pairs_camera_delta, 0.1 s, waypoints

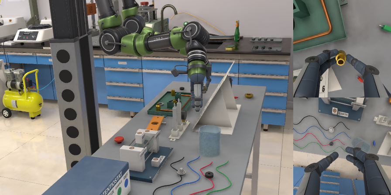R 170 25 1215, 5 95 32, 9 -32 94, 18, tips 0 -18 146, 12 17 147, -12 17 147. L 312 -46 1951, 6 95 32, 66 -27 70, 17, tips 0 17 146, 12 -18 147, -12 -17 147. Base. Camera 651, -5 -95 -32

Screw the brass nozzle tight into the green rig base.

R: position x=+1 y=+1 z=+0 rotation rx=-0.3 ry=+0.4 rz=+0.0 grip=+1 thumb thumb_x=+0 thumb_y=+0 thumb_z=+0 index index_x=+0 index_y=+0 index_z=+0 middle middle_x=+0 middle_y=+0 middle_z=+0 | L: position x=-41 y=+2 z=-21 rotation rx=-0.3 ry=-4.8 rz=-1.5 grip=-15 thumb thumb_x=+0 thumb_y=-6 thumb_z=-2 index index_x=+0 index_y=+6 index_z=-2 middle middle_x=+0 middle_y=+5 middle_z=-2 | base forward=+0 left=+0 turn_left=+0.1
